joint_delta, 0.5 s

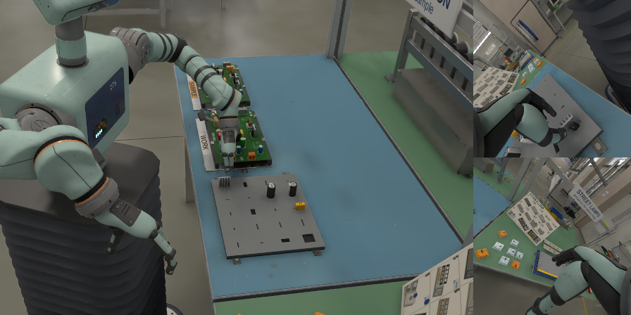R joints 54 131 -42 118 133 -62 32, 366 -435 422, 0 0 -100, 100 0 0, 81, tips 13 -10 103, 18 89 104, 3 90 105. L joints 0 69 -22 125 92 -58 -16, 307 260 70, 0 0 -100, -43 90 0, 14, tips 13 -20 104, 13 -58 105, 5 -37 62. Torso joints 311. Base. Camera 635 -942 1040, -19 78 -60, 96 27 4

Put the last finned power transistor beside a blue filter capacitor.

R500500500500500500500500 L507474478493469501507501t500501500i500498500m500500500 B500500500
